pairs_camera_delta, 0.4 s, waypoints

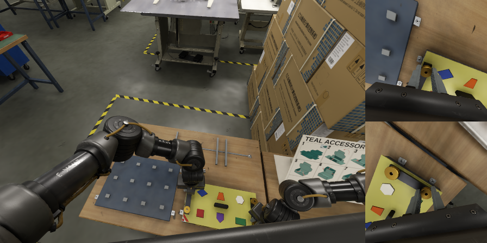R 303 418 655, 0 62 78, 60 63 -50, 25. L 35 310 739, 0 62 78, 100 3 -3, 25. Base. Head -6 52. Camera 817, 0 -62 -78

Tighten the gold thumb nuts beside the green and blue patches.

R: position x=-2 y=+1 z=-1 rotation rx=+0.1 ry=+35.6 rz=+45.0 grip=-11 | L: position x=+0 y=+1 z=-1 rotation rx=+0.0 ry=+35.5 rz=+44.7 grip=-11 | base forward=+0 left=+0 turn_left=+0.0 | head pan=+0.1 tilt=+0.0
